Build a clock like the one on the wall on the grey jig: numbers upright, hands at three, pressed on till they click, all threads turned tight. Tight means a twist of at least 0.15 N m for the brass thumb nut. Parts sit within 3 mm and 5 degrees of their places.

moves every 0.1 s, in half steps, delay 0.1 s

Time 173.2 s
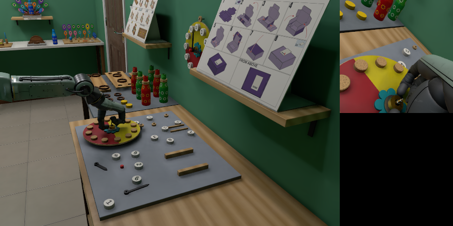C525 R439641510500600500570500571016t522531628i523581630m508553589r487549580e347566446

R499500502500450500500
R500498503500448500500
R502500501500448500500
R502500501500442500500
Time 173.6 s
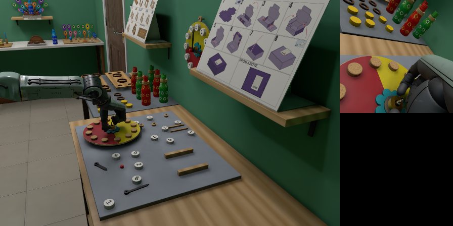C525 R439641511501600500534500594016t522531628i523581630m508553589r487549580e355565449

R499500502499432502500
R500500503499426502500
R500500503499420502500
R499500502499412502500
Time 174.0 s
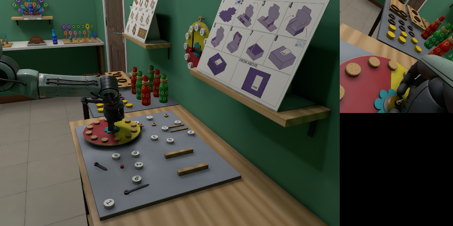C525 R439641511501600500487500599016t522531628i523581630m508553589r487549580e367564453

R499500502499406502500
R499500502499404502500
R497500500497402500500t500503500i500497500
R496498502497400500500t500505500i501495500
